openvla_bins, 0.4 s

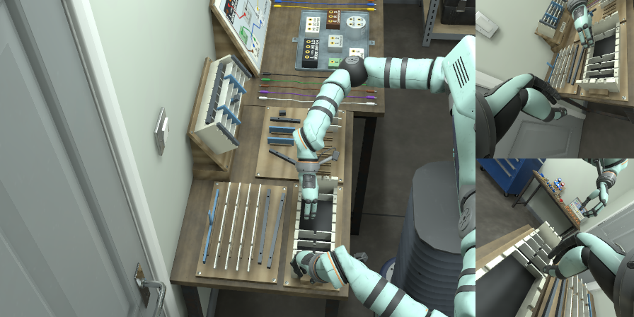R 199 147 1725, 3 77 63, -9 63 -77, 14, tips 12 26 105, 18 53 106, 3 53 105. L 167 279 1499, 6 64 77, 67 54 -51, 18, tips 13 -24 105, 18 -54 105, 4 -55 105. Base. Camera 1523, -6 -64 -76

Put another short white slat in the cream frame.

138 68 167 127 130 130 45 128 128 128 128 128 128 128 128 128 128 128 128 128 128 128 57 128 128 128 128 128 128 128 128 128 128 128 128
